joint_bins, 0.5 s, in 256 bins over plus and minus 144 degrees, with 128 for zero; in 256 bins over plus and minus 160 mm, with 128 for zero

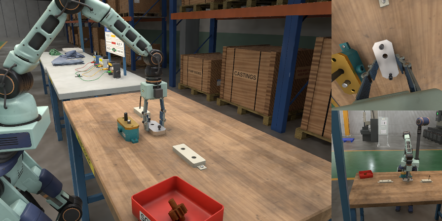R joints 12 35 18 98 -15 49 -93, 542 9 27, 0 -1 -100, 96 26 -1, 58. Torso joints 324. Base. Camera 373 -1008 431, 20 93 -31, 98 -21 0

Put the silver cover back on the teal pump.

130 119 130 127 131 137 125 89 128 128 128 128
